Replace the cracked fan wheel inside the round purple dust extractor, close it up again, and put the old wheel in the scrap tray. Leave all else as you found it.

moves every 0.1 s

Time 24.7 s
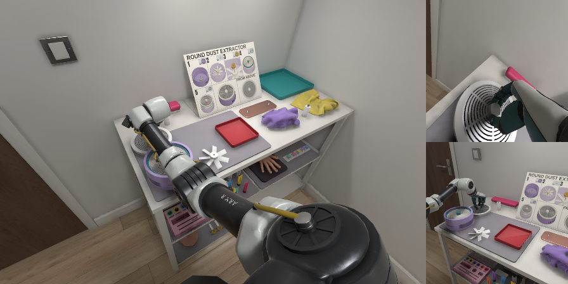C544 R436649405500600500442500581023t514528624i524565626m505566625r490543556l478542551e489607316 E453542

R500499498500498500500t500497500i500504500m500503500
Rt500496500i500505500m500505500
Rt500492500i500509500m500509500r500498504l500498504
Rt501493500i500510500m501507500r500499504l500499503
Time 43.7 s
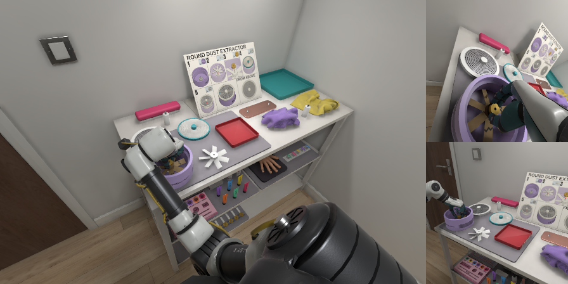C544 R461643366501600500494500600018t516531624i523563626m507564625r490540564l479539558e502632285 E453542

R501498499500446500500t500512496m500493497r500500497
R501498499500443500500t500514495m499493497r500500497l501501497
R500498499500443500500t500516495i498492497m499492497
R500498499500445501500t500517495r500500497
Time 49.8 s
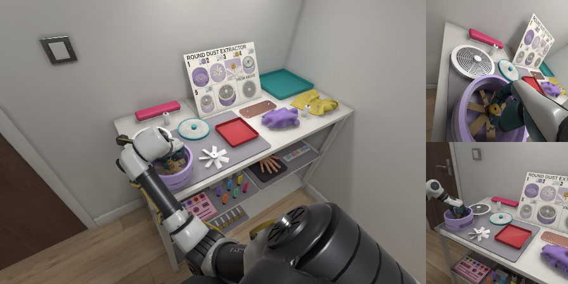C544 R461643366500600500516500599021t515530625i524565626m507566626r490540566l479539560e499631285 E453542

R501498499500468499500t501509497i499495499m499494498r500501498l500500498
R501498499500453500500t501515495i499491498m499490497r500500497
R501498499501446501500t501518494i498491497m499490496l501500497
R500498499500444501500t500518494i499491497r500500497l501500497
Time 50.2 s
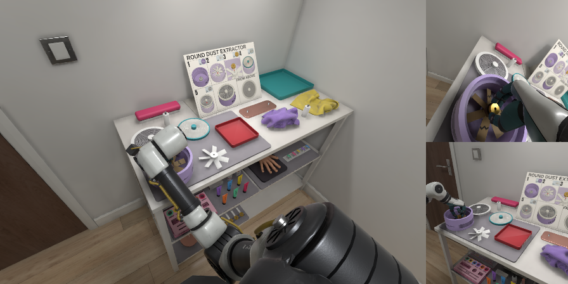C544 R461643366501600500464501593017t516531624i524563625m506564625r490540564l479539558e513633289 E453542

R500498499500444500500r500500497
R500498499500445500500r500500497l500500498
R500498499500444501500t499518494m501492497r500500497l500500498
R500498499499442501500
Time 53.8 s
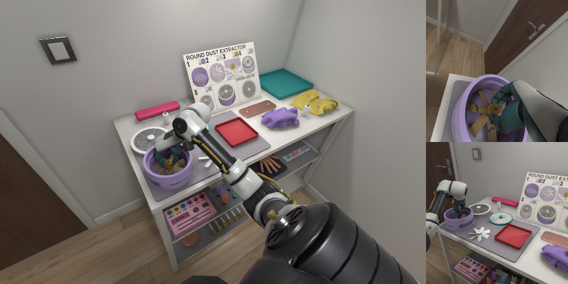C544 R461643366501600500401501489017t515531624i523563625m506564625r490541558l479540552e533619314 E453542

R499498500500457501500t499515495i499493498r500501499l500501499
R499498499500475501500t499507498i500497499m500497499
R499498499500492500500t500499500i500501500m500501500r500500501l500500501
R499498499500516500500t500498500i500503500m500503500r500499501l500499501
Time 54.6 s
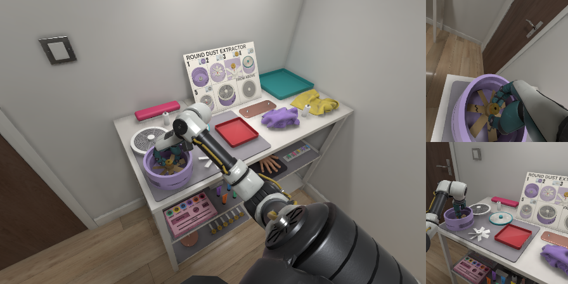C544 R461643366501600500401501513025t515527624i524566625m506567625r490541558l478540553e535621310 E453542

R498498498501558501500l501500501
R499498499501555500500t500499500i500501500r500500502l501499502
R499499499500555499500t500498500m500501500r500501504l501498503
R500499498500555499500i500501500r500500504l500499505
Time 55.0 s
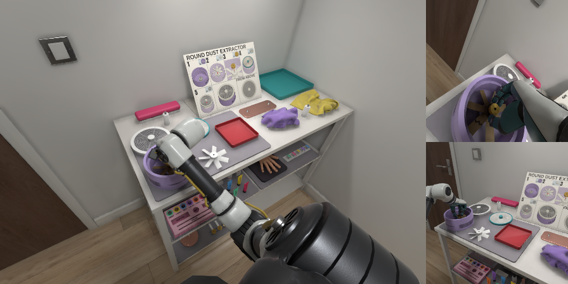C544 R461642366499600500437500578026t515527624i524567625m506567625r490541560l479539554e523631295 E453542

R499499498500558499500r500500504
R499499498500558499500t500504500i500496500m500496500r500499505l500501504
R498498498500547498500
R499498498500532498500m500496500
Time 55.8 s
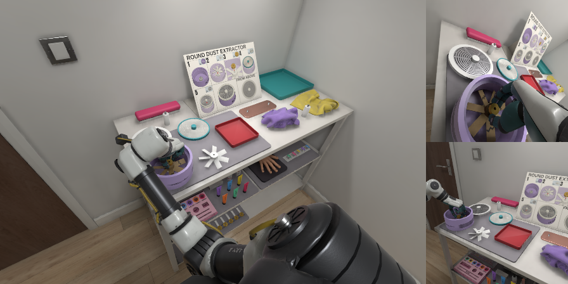C544 R461642366500600500519500598020t515529624i524565625m506564625r490540566l479539560e498631285 E453542

R500499499500500500500t501511497i499494499l501500497
R500498499t501512497i499493498m500494498r500500497l501501497
R500498499500498500500r500500497
R500498499500494500500m500493498l500500498
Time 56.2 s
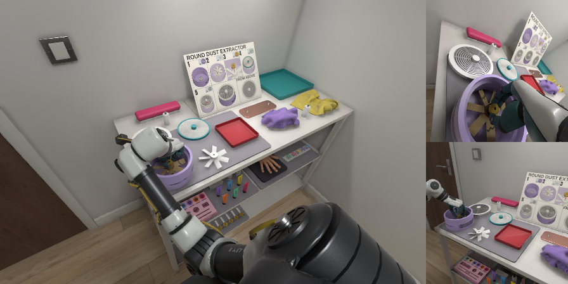C544 R461642366500600500519500598019t515530624i524564625m506563625r491540562l479540556e498631285 E453542

R500499499500482500500t502513496r499500497l500500498
R500499499500465500500t502514496l500500498
R500498499500452500500i499493498r500500497l500501498
R500498499500446500500
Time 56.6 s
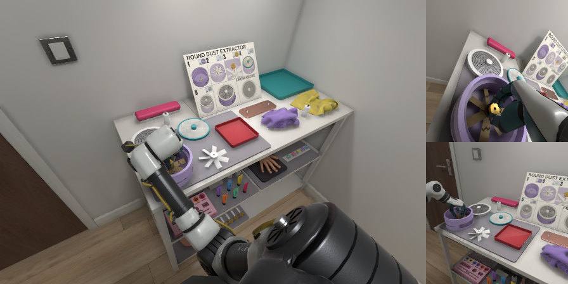C544 R461643367501600500479501598018t515530624i524564625m506563625r490540559l479540554e508633288 E453542

R500499499500444501500t501517495i499492498m500493497r500501498l500501498
R500499498500444501500
R500499498500445501500l500501498
R499499498499445500500i498491497r500501499
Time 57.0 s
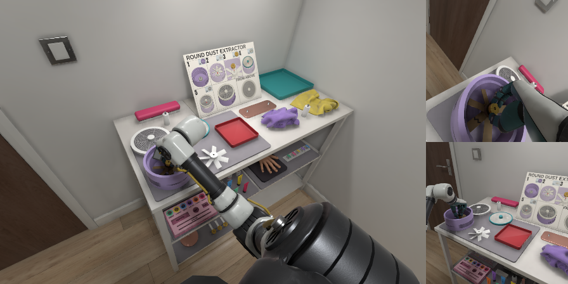C544 R461643366501600501418500558018t515531624i524564625m506563625r490541557l478541552e530628301 E453542

R499499498499442500500
R499499499499440501500
R500499499499440501500r499502499
R500498498499449501500
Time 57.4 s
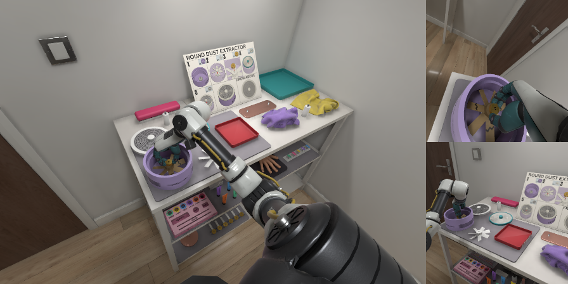C544 R461642367501600501401501483018t515531624i523564625m506563625r490542556l478542551e532618315 E453542

R499498498499462501500t502513496i499493498m499494498r500501500
Rt501505498i500497499m500498499r500499500
R500499497500499500500t500499500i500501500m500501500
R501499497501524500500t499498500i500503500m501504500r500499500
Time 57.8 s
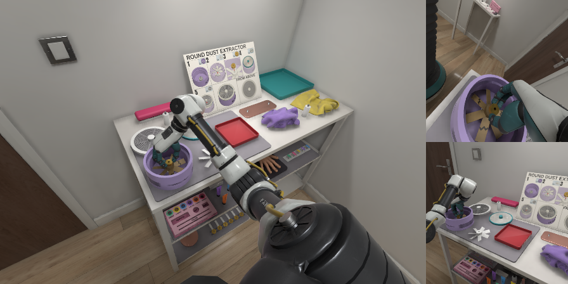C544 R461642366500600500412500453020t515529624i523564625m506563625r490542556l478542551e525615318 E453542

R501499498501545499500t500498500i500504500m500504500
R500498498500559500500m500503500
R499498498500562501500i500501500
R499498499501561501500t500499500
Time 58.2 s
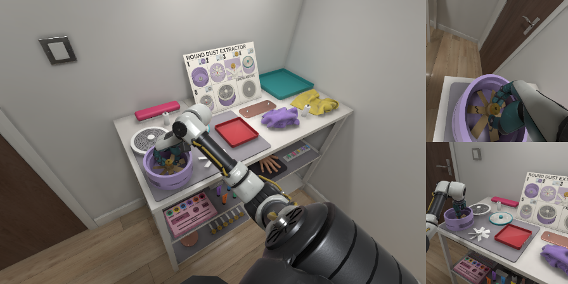C544 R461643366501600499402501519026t515527624i523568625m506567625r490542556l478542551e535622309 E453542

R499497499501558501500
R499497499501556500500r500500502l500499501
R499497499501556500500t500499500i500501500m500501500r500499504l500498504
R499497499501556499500r500499503l500499503
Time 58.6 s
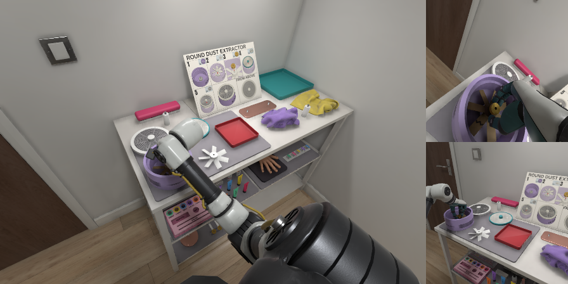C544 R461643366500600499441501581026t515526624i523567625m506567625r490541558l478541552e522632294 E453542

R499497499501559499500
R499497498501556499500t500504500i500496500m500496500r500499507l501499506
R499497498501543499500i500495500
R500497499502526499500i500496500
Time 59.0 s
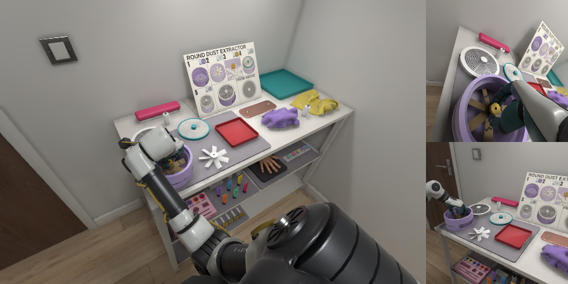C544 R461643366500600499507501600023t515529624i524566625m506566625r490540565l479539558e501632285 E453542

R500497499501509499500t500503500i500502500m500501500
R501497499501491499500t500499500i500499500m499500500
R501498499500469500500t500505499i500496499m500497499r500500499l500500499
R501498499500454500500t501511497i499492498m500493498r500500497l500500497
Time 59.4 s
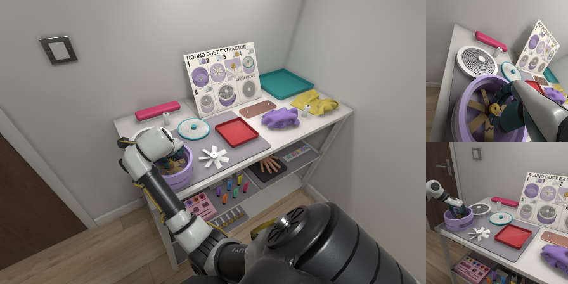C544 R461643366501600500500500600021t515529624i524565625m506566625r490540566l479539559e503632285 E453542

R501498499500446500500t501510497i499494498m500495498l501500497
R500498499501444500500t501511497m500495498r500500497
R500498499500443501500t500512496i499494498m500495498r500500497l501501497
R500497499500444501500t500515495i499492498m500494498
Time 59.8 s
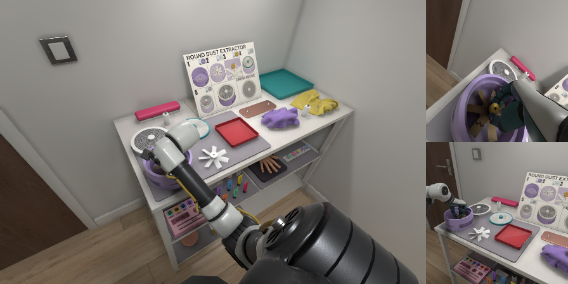C544 R461643367501600500433501574018t516531624i524564625m506564624r490540562l479539556e524631296 E453542

R500497499499444501500t500516495m500493498r500500497
R499498499500443501500t500515495r500500497l500500498
R499498499499440501500l500500498
R499498499499439501500
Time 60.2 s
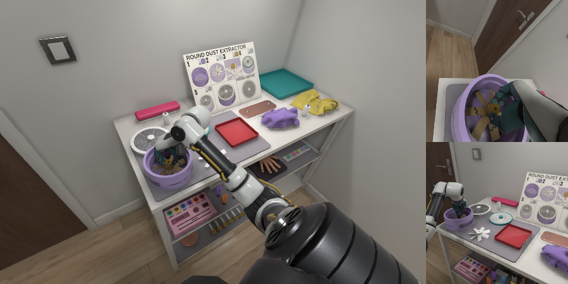C544 R461643366501600501400501507017t515532623i524563625m506564625r490540559l479540553e534621311 E453542

R499497499499447501500m500493497r500501498l500501498
R499497499500460501500t501513496i499493498m500494497
R499497498500478501500t500506498i499497499m500497499r500500499l500500499
R500498498500494500500t499500500i500501500m500501500r500499501l500499501
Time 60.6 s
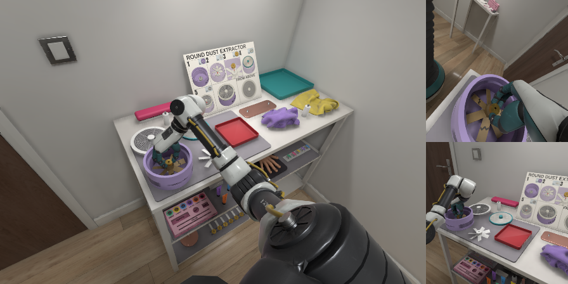C544 R461643366500600500412500452018t516531624i524563625m506563624r490540557l479541551e525615318 E453542

R500498498500519500500t500498500i500503500m500503501
R501498499500542500500t500498500i500504500m500504500
R501498498500557500500
R500498498501561500500i500501500
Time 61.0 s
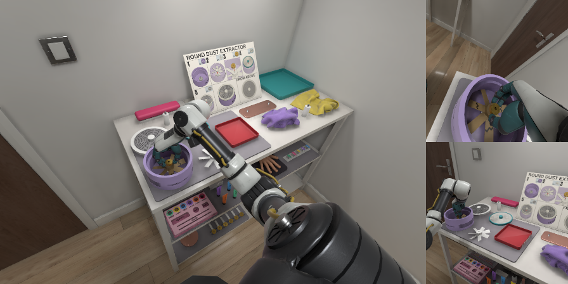C544 R461643366501600500400501494024t515528624i524567625m506567625r491539558l478540552e534619313 E453542

R499498498501561500500t500499500r500500502l501500502
R498498499501558500500t500498500i500501500l500500503
R499498499501556500500r500501505
R499498499501555500500m500501501
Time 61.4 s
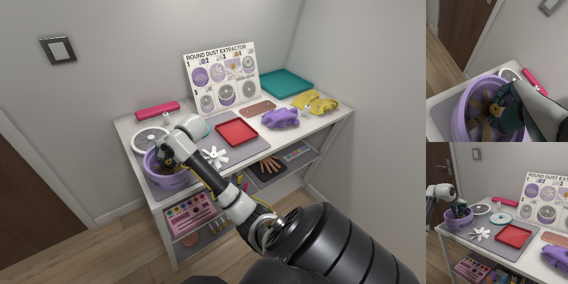C544 R461643366500600499425500567026t515527624i524568625m506568625r491540561l478540555e527630299 E453542

R500498498501555500500t500499501r500500503l500500502
R499498498500558499500r500500502
R500499498500558498500t500504501i500494501m500495500r499500503l501499504
R499498499501546498500t500505500i500491501
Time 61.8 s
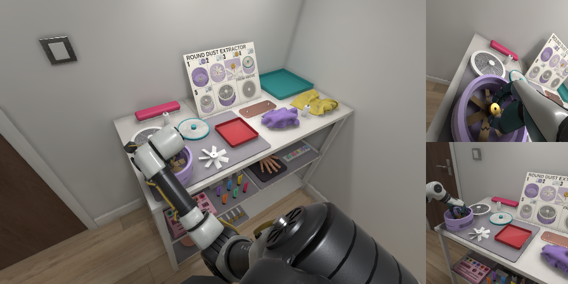C544 R461643366499600499491501600027t515526625i524567625m506568626r490540565l478539557e505633286 E453542

R499498499501530498500t500506500i500495500m500494500
R500498499501511499500t500503500m500494500
R501498498500495500500t500506498i499496498m500497498r500500499
R501499498500473500500t501513496i499493498m500494497r500500497l500500498
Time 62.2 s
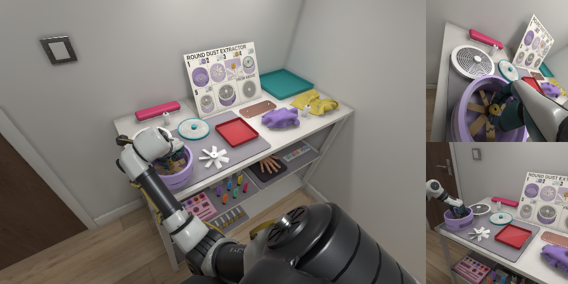C544 R461643366500600500513500599019t515529625i524563625m506564626r490540566l479539560e500632285 E453542

R501499499500456500500t502518494i498490497m500492496l501500497
R501498499500446500500t501519494i498490497m500491496r500500497
R501498499500444500500r500500497l501501497
R501498499500443500500t500518494r500500497
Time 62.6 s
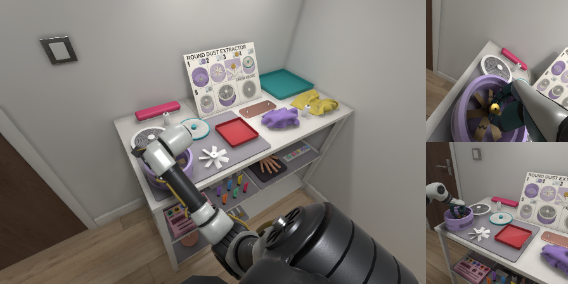C544 R461643367500600500452501587017t516530624i524562625m506563625r490540563l479539556e517633292 E453542

R500498499501444500500r500500497l500500498
R500498499500443500500r500500497l500500498
R500498499500442500500
R501498500499441501500r500501497l500501498
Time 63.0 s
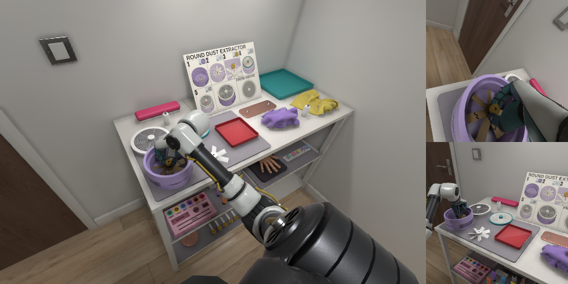C544 R461643366502600500405501531017t516531624i524562625m506563625r490540559l479540554e534624307 E453542

R501498500499439501500
R500498500499444501500
R500498499500456501500t499517494r500501499l500501499
R500498499500472501500t499509498i499495499m500496499
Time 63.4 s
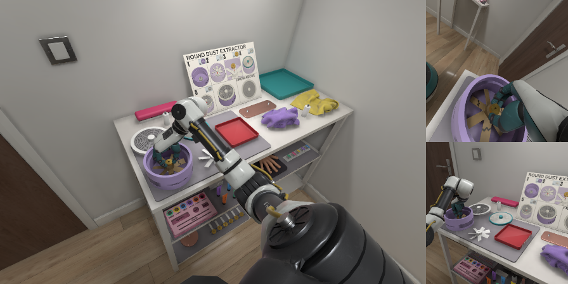C544 R461643366500600500408500461017t516531624i524562625m506563625r490541557l478541552e527616318 E453542

R500498499500490501500t500501500i500501500m500500501r500500501l500500501
R500498499500510500500t501498500i500503500m500502500r500499501l500499501
R500498499500529500500t501496500i500504500m500504500
R500499499500542500500i500504500m500504499
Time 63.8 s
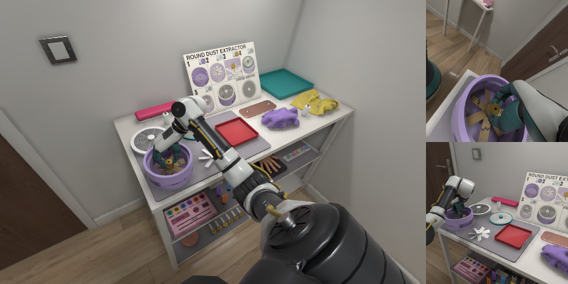C544 R461643366500600500406500467022t516528624i524565625m506566625r490540558l478540553e529617317 E453542

R500498498500546500500
R500498498501542500500t499506500i500494500m500495500r500500508l501499507
R499498498501533500500t499506500i500494500m500496500
R499499498500522501500i500494500m500496500
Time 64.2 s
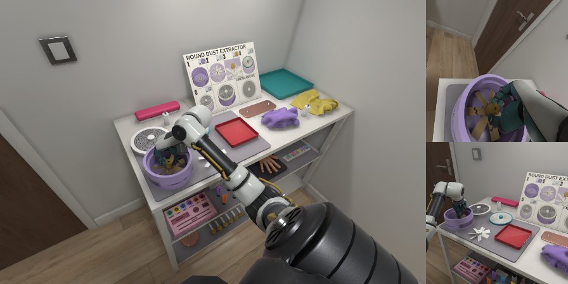C544 R461642367500600500402500521021t516529625i524564626m506565625r490540564l479539558e535622309 E453542

Rt499500499i500500499m500495500
R500499499500503500500t501508498i499495499m500497499
Rt502515496i498492498m500494498r500500497l500500497
Rt503521494i498489497m499492496l501500497
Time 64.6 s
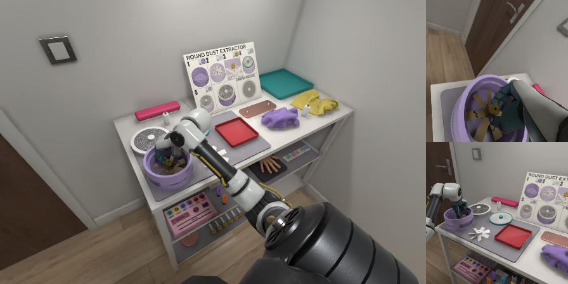C544 R461643366500600500405500531019t515529624i524563626m507563625r490540566l479539559e535624307 E453542

R500498499500499500500r500500497
R500498499500496500500i498488496r500500497l501501497
R500498499501490500500r500500497
R500499499501474499500
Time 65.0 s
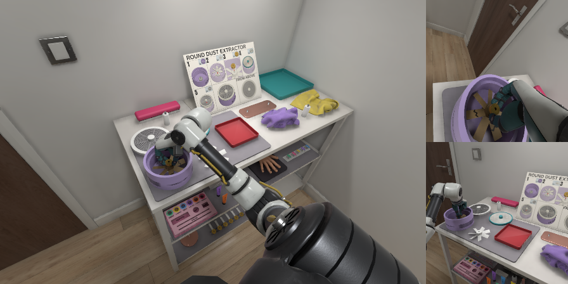C544 R461643366500600500403500525017t515530624i524563626m506562625r490540561l479540555e536623308 E453542

R500499499500459499500r500500497l500500498
R500498499500456500500
R500498499500462501500
R500498498500468501500t496518494i498487496r500501498l500501498
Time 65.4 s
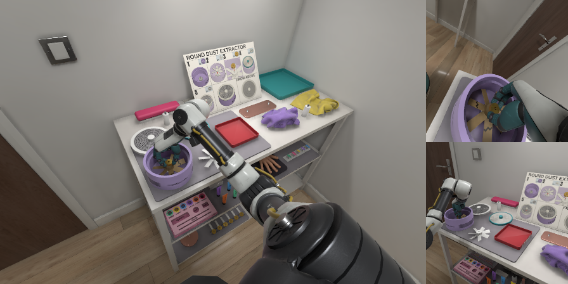C544 R461643367500600501403500474015t521532624i524564626m505560624r490540559l479540553e531617316 E453542

R500498497500472500500
R500497497500481500500t491517494m501496499
R500496497i498486495m501497499r499501499l500501499
R501495498t489518494m501498499
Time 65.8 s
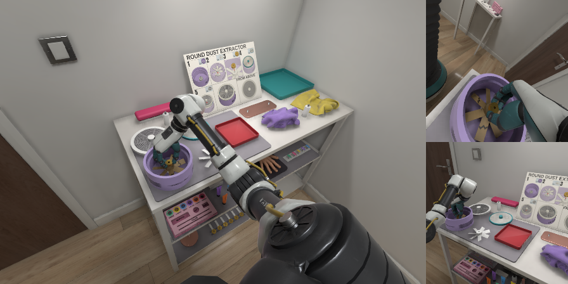C544 R461643366499600500414500450015t522532624i524564626m505559624r490541557l479541551e525615318 E453542

R501494498
Rt488517493r500501499
hold
Rt496517494m501493497r500502499
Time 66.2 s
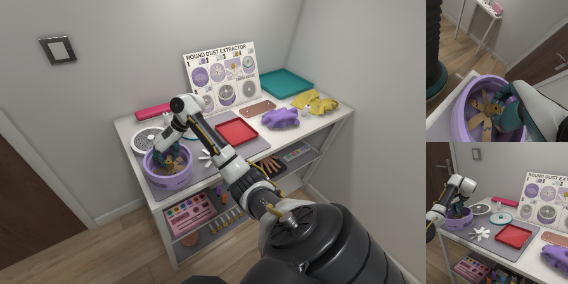C544 R461642366500600500414500449016t510533623i525562625m505564625r490542556l478542551e524615319 E453542

Rt503516495i497489497m501491496
hold
Rt508511498i498494498m500492497
Ri498493498
